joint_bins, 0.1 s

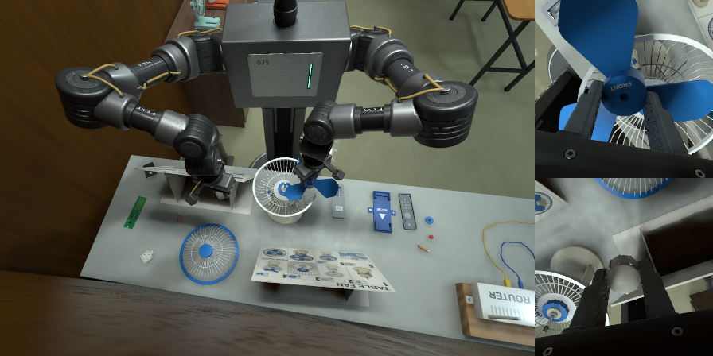R joints 117 29 -114 122 -69 15 -164, 452 -201 331, 0 0 -100, -27 -96 0, 31. L joints 112 11 -107 127 -67 10 -117, 388 86 308, 0 0 -100, 63 -78 0, 41. Torso joints 815. Base. Camera 762 -4 1095, -43 -6 -90, -3 100 -5

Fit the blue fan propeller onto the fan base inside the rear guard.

128 128 128 128 128 128 128 0 127 118 130 121 128 129 119 73 128 128 128 128
